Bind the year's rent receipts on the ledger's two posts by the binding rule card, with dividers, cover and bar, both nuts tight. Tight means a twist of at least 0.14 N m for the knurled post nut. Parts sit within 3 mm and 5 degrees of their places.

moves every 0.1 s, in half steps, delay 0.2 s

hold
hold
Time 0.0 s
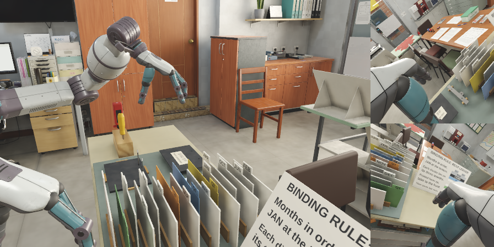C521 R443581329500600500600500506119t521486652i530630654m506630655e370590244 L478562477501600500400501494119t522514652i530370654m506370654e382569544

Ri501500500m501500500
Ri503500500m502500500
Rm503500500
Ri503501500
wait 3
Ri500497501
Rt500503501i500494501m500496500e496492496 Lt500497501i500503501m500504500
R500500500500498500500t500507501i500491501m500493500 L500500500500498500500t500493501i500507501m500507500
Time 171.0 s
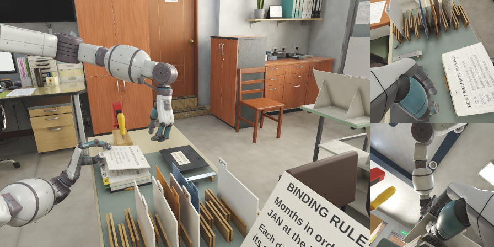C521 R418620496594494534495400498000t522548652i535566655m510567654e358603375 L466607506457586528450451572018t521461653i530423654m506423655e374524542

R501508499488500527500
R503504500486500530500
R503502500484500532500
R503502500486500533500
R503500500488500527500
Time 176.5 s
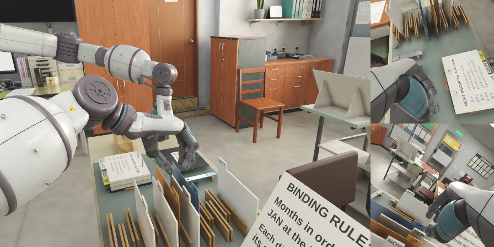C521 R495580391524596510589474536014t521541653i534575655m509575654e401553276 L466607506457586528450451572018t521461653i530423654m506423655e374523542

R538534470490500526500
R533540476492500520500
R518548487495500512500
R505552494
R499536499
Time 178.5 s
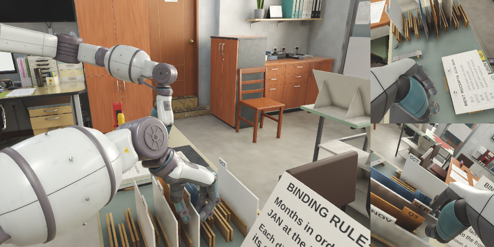C521 R503608383501600500593499538014t521541653i534575655m509575654e406553284 L466607506457586528450451572018t521461653i530423654m506423655e374524542

Rt500502500i500498500m500499501
Rt500506500i500495500m500496501
hold
Rt500505500i500495500m500494500
Rt500505500i500495500m500494500
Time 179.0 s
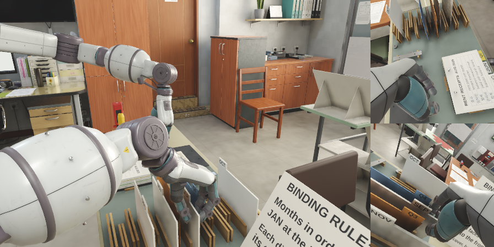C521 R503608383500600500593500538008t522544654i534572655m509573655e406553284 L466607506457586528450451572018t521461653i530423654m506423655e374524542

Rt500505500i500495500m500494500
Rt500505498i499498499m499497498
Rt501515494i498494497m499494496
Rt503525489i497490495m498490493
Rt503526489i497488495m499488493
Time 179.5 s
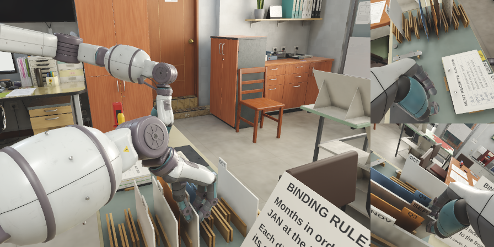C521 R503608383500600500593500538001t522547654i534568655m509568655e406553284 L465607506457586528450451572018t521461653i530423654m506423655e374523542

Rm499487494
hold
R501500501i498487495
hold
hold
hold
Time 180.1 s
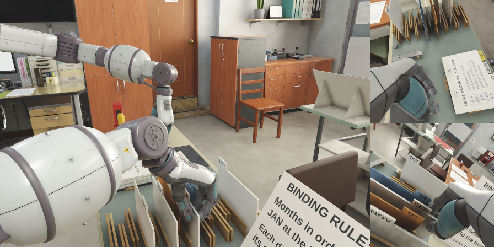C521 R504608383501600500593499538000t521549653i533568654m510568654e406553284 L466607506457586528450451572018t521461653i530423654m506423655e374523542

R500498500
R500486500
R500470500
R500452500
R499440501
R496426507
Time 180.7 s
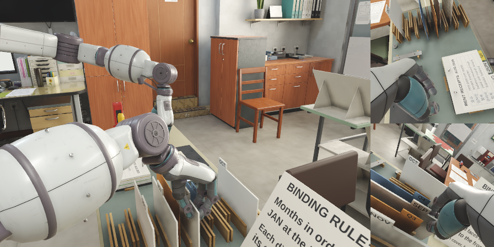C521 R504605383501600500593499538000t522549653i534568654m510567654e406552284 L466607506457586528450451572018t521461653i530423654m506423655e374524542

R495418517e520464502
R490406532e527458509
R485400540e530458517
R482394546e531460523
R481392547e531458526
